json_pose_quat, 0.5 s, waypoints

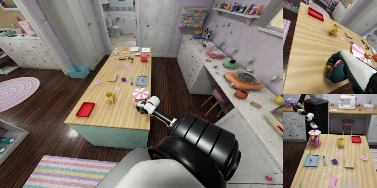R 390 -377 87, 0 1 -100, 100 10 0, 19, tips 15 30 124, 24 64 125, 6 64 125, -10 43 56, -22 42 50. Base. Head -44 47. Camera 48 -58 803, 50 -47 -73, -69 -72 0
{"arm": {"position": [0.390, -0.377, 0.087], "rotation": [0.005, -0.671, -0.741, -0.003], "gripper": 0.019, "thumb": [0.015, 0.030, 0.124], "index": [0.024, 0.064, 0.125], "middle": [0.006, 0.064, 0.125], "ring": [-0.010, 0.043, 0.056], "little": [-0.022, 0.042, 0.050]}, "base": [0.000, 0.000, 0.000], "head": [-0.762, 0.813]}

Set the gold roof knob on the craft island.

{"arm": {"position": [0.387, -0.374, 0.019], "rotation": [0.001, -0.732, -0.681, 0.000], "gripper": 0.005, "thumb": [0.016, 0.047, 0.119], "index": [0.023, 0.056, 0.123], "middle": [0.006, 0.057, 0.122], "little": [-0.021, 0.041, 0.051]}}
